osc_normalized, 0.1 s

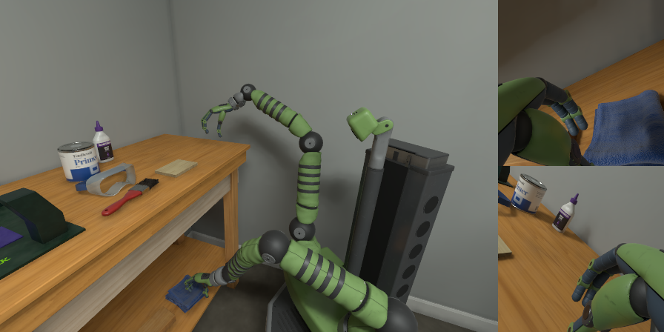R 371 -590 1051, 28 -8 -96, 92 -27 29, 50, tips 15 8 146, 23 73 144, 6 73 144. L 539 -353 327, 22 -20 -95, -80 53 -29, 68, tips 15 1 145, 23 -82 144, 6 -82 144. Camera 639 517 1324, -35 -86 -37, -93 38 1

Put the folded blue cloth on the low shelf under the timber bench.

[0.000, 0.000, 0.000, 0.000, 0.000, 0.000, 0.15, 0.000, 0.000, 0.000, 0.000, 0.000, 0.000, 0.000, 0.000, 0.000, 0.000, 0.000, 0.000, 0.000, 0.000, 0.000, -0.16, 0.000, 0.000, 0.000, 0.000, 0.000, 0.000, 0.000, 0.000, 0.000]
